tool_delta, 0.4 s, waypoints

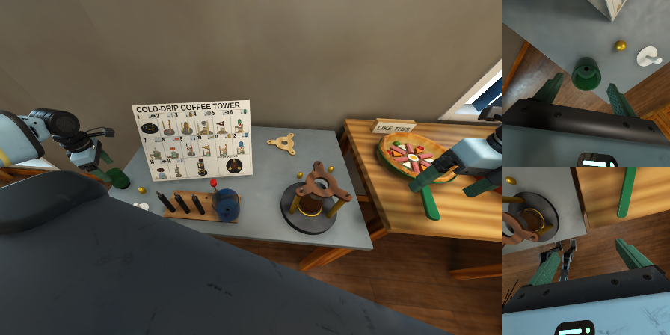R 417 313 191, 0 100 0, 99 0 -11, 104. L -527 488 377, 0 100 0, 41 0 -91, 82. Base. Head 20 52. Camera 1356, 0 78 62, 100 0 0

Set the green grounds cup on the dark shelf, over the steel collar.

R500500500 L501501539500500500500
